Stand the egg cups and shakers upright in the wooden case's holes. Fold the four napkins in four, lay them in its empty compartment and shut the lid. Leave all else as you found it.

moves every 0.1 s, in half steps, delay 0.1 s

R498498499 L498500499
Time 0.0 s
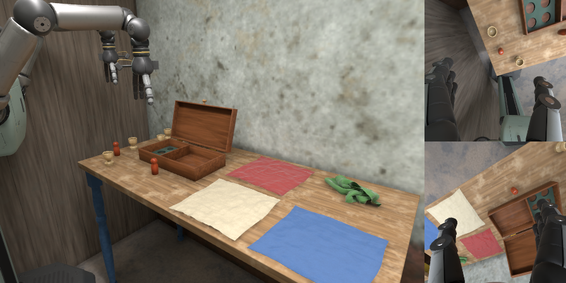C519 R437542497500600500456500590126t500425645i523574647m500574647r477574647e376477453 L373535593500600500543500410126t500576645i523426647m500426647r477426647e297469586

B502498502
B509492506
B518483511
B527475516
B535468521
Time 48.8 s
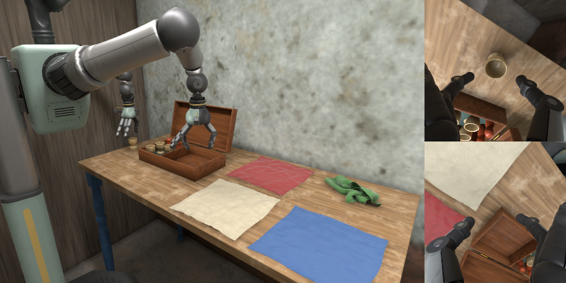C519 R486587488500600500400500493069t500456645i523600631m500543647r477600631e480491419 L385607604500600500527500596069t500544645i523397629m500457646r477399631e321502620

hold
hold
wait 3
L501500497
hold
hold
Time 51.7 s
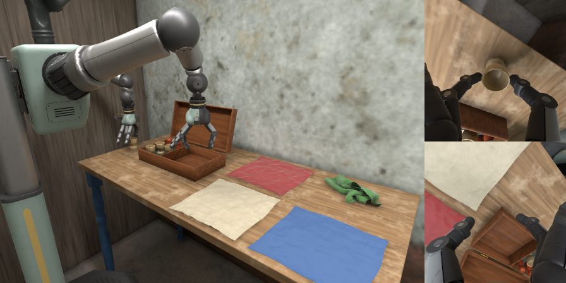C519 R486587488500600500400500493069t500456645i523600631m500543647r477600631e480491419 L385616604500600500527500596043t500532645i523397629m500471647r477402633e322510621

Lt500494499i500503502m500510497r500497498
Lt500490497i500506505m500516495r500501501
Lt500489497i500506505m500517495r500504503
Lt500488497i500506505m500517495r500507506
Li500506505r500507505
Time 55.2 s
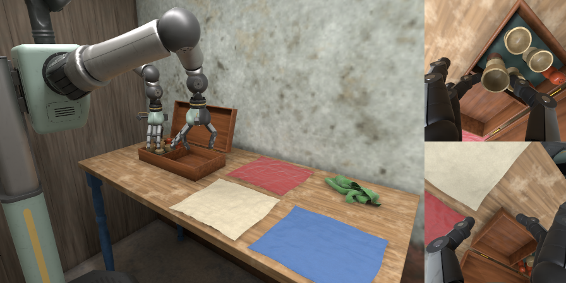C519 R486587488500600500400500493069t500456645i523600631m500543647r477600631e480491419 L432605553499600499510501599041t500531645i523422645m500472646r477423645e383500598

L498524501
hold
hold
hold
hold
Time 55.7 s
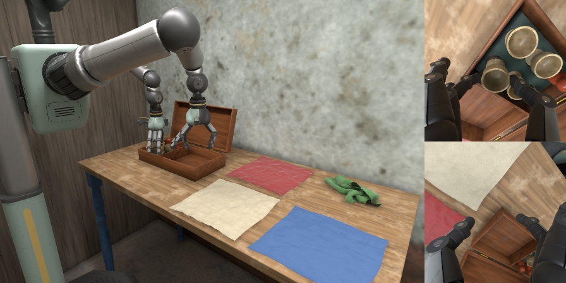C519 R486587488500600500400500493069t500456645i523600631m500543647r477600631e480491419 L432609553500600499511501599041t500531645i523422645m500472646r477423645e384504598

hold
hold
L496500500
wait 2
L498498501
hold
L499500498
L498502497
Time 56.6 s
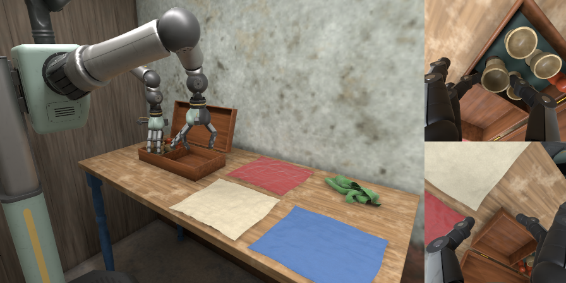C519 R486587488500600500400500493069t500456645i523600631m500543647r477600631e480491419 L432609554500600499510501599041t500531645i523422645m500472646r477423645e383504599

L498506497
L498508497
L499508498
L497510499
L497510499
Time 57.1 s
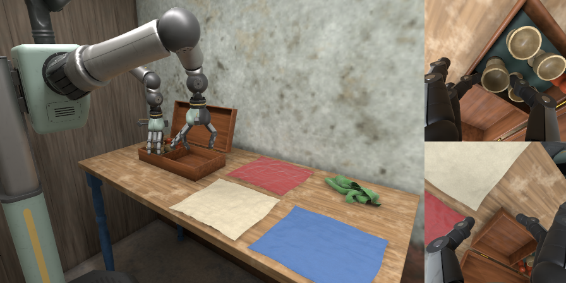C519 R486587488500600500400500493069t500456645i523600631m500543647r477600631e480491419 L432611553500600499510501599041t500531645i523422645m500472646r477423645e384506598

L497510499
L498508501
L498506501
hold
L497500499
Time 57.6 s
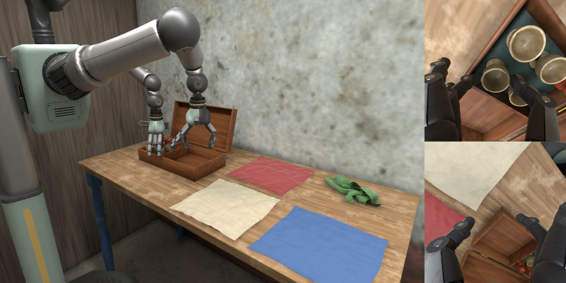C519 R486587488500600500400500493069t500456645i523600631m500543647r477600631e480491419 L432614553500600499510501599041t500531645i523422645m500472646r477423645e384507598

L497500499
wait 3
Lt500494499m500509498
Lt500501500m500501500
Lm500499500
Lt500501500
Lm500499500
Lt500501500
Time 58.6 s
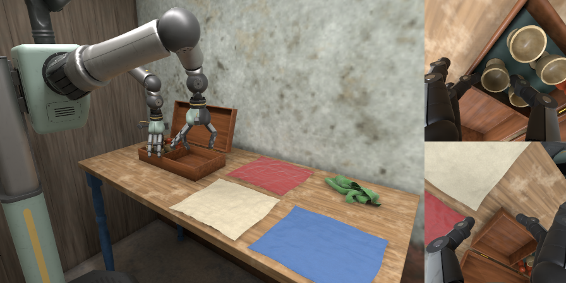C519 R486587488500600500400500493069t500456645i523600631m500543647r477600631e480491419 L432614553500600499510501599044t500532645i523422645m500470647r477423645e385508598

Lt500503500m500497500
hold
Li500495498r500495498
Lt500501500i500486492r500485492
Li500486492r500483491
Li500487491r500485490
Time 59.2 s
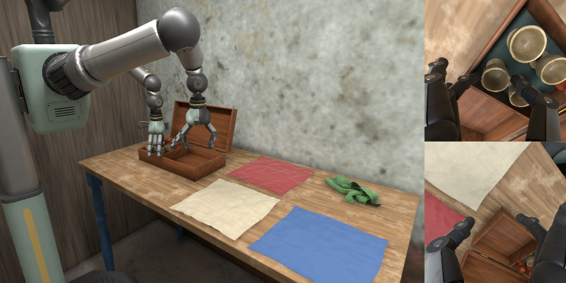C519 R486587488500600500400500493069t500456645i523600631m500543647r477600631e480491419 L432614553500600499510501599050t500535645i523417643m500468647r477417643e384508598

Li500488491r500489492
Li500490492r500492493
hold
L497494499r500498498
L497488499r500496496
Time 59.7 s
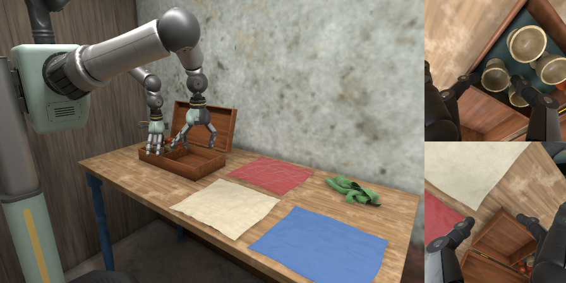C519 R486587488500600500400500493069t500456645i523600631m500543647r477600631e480491419 L432614553500600499510501599050t500535645i523399631m500468647r477401632e384508598

L498474501i500499499r500496496
L498458501e493468500
L497446499500498500500t500503500m500496500
L493442497t500506500m500493500
L484438489500492500500t500509500m500490500
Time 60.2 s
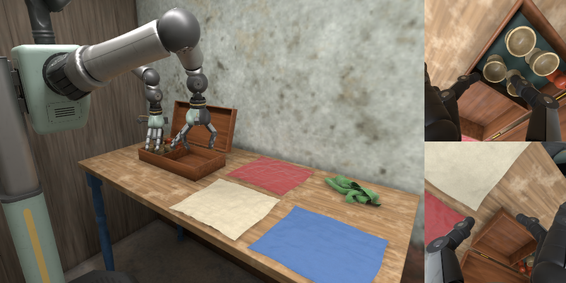C519 R486587488500600500400500493069t500456645i523600631m500543647r477600631e480491419 L432606553500600499510501599051t500535645i523398629m500467647r477402633e383502598

L470438476500484500500t500508500r500496496e486460500
L464442471500480500500e488444489
L466450469500482500500e490446488
L473460477500486500500
L483476485500492500500r500496496
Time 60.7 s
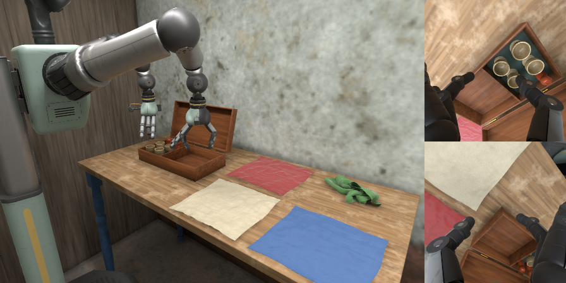C519 R486587488500600500400500493069t500456645i523600631m500543647r477600631e480491419 L425590547500600500497500600069t500544645i523398629m500458647r477402633e379489597

L490486492500494500500
hold
hold
Lr500496496
hold
B500499500
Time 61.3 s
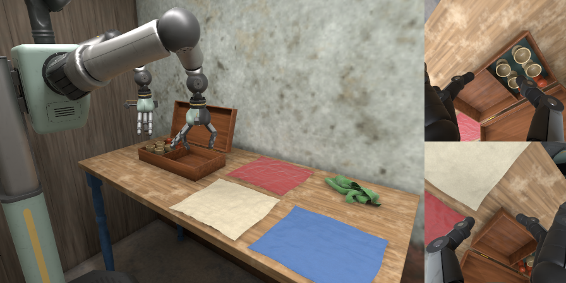C519 R486587488500600500400500493069t500456645i523600631m500543647r477600631e480491419 L423587545500600500492500600069t500544645i523398629m500457647r477402633e378487597

B500494501
Lr500496496 B501488502
B502481503
B502475504
L501500497 B502469505
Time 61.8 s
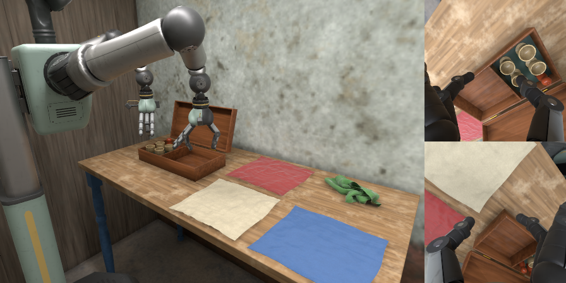C519 R490587485500600500400500492069t500456645i523600631m500543647r477600631e484491416 L427587542501600500492500600069t500544645i523398629m500457647r477403634e381487594

Lr500496497 B503464506
B504459506
B504453507
Lr500496496 B504449508
B504446509
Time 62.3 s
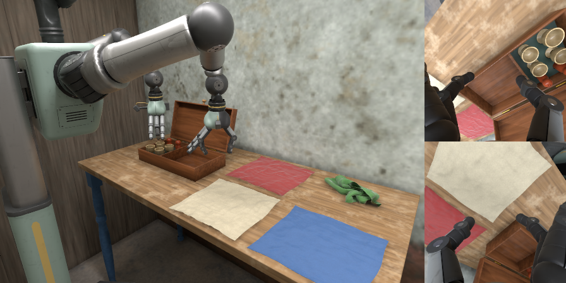C519 R505587472500600500401500490069t500456645i523600631m500543647r477600631e500491405 L441587528500600500489500599069t500544645i523398629m500457647r477400632e393487580

Lr500496497 B505441510
Lr500497498 B505440510
Lr500497497 B505436510
B505434510
Lr500498498 B506434510
